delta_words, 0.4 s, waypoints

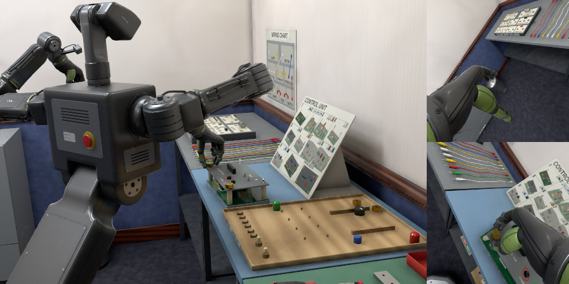R -35 496 1647, 1 100 0, 72 -1 70, 33, tips 15 23 125, 24 71 125, 6 71 125, -10 40 66, -21 39 59. L -535 258 1851, 0 100 -1, -31 -1 -95, 96, tips 15 12 123, 21 -106 124, 4 -106 125, -13 -107 122, -28 -104 102. Base. Camera 579, -1 25 97, 100 5 0

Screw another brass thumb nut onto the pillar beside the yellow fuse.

R left 1 down 2 near 2 tipnear 1 ccw 47 open 1t500499500i500501500m500500500r500500500l500500500 L right 0 tipaway 0 B500500500
